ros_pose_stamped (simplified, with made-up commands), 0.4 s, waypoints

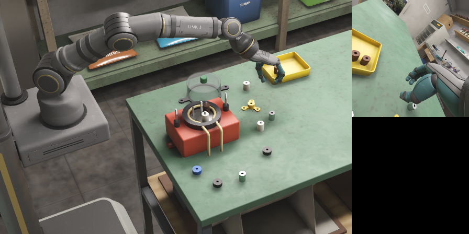R 659 -241 87, 9 -7 -99, 77 -62 12, 27, tips 12 20 105, 20 59 105, 6 59 105. Base. Camera -146 -1448 1173, 29 70 -65, 91 -41 -5
pose: {position: {x: 0.6587, y: -0.2413, z: 0.0874}, orientation: {x: 0.900, y: 0.432, z: 0.027, w: 0.052}}
gripper: {position: 0.0269}
thumb: {thumb_x: 0.0122, thumb_y: 0.0196, thumb_z: 0.1045}
index: {index_x: 0.0199, index_y: 0.0592, index_z: 0.1052}
middle: {middle_x: 0.0058, middle_y: 0.0590, middle_z: 0.1054}
base: {forward: 0.0000, left: 0.0000, turn_left: 0.000}

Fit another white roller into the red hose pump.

pose: {position: {x: 0.5713, y: -0.3401, z: 0.0594}, orientation: {x: 0.962, y: 0.273, z: 0.002, w: 0.001}}
gripper: {position: 0.0274}
thumb: {thumb_x: 0.0123, thumb_y: 0.0193, thumb_z: 0.1045}
index: {index_x: 0.0198, index_y: 0.0593, index_z: 0.1052}
middle: {middle_x: 0.0057, middle_y: 0.0596, middle_z: 0.1047}
